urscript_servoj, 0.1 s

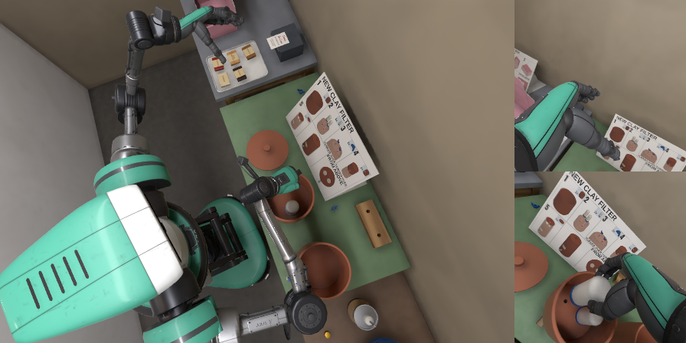R joints 82 21 -78 115 -136 97 -100, 433 53 269, 1 0 -100, 99 11 1, 41, tips 15 19 124, 24 75 125, 6 76 125, -10 43 56, -22 42 51. L joints 28 71 32 116 74 -87 73, 450 403 568, 56 -54 -63, -74 -66 -10, 96, tips 15 12 123, 21 -106 124, 4 -106 125, -13 -107 122, -28 -104 102. Torso joints 278. Base. Camera 342 -112 1191, 2 25 -97, 90 -43 -9
servoj([1.4344, 0.3625, -1.3592, 2.0127, -2.3657, 1.6894, -1.7489]) # right
rq_move(145) # right
set_thumb([0.015, 0.019, 0.124]) # right
set_index([0.024, 0.075, 0.125]) # right
set_middle([0.006, 0.076, 0.125]) # right
set_ring([-0.010, 0.043, 0.056]) # right
set_little([-0.022, 0.042, 0.051]) # right
servoj([0.4823, 1.2317, 0.5594, 2.0242, 1.2912, -1.5114, 1.2767]) # left
rq_move(0) # left
set_thumb([0.015, 0.012, 0.123]) # left
set_index([0.021, -0.106, 0.124]) # left
set_middle([0.004, -0.106, 0.125]) # left
set_ring([-0.013, -0.107, 0.122]) # left
set_little([-0.028, -0.104, 0.102]) # left
set_torso([0.278])
set_base([0.000, 0.000, 0.0000])

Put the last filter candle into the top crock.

servoj([1.3735, 0.3794, -1.4433, 2.0041, -2.4563, 1.6111, -1.7162]) # right
rq_move(184) # right
set_thumb([0.017, 0.047, 0.116]) # right
set_index([0.022, 0.060, 0.122]) # right
set_middle([0.006, 0.062, 0.121]) # right
set_ring([-0.010, 0.043, 0.055]) # right
set_little([-0.021, 0.041, 0.052]) # right
servoj([0.4814, 1.2295, 0.5614, 2.0242, 1.2907, -1.5124, 1.2753]) # left
set_base([0.000, 0.000, 0.0005])
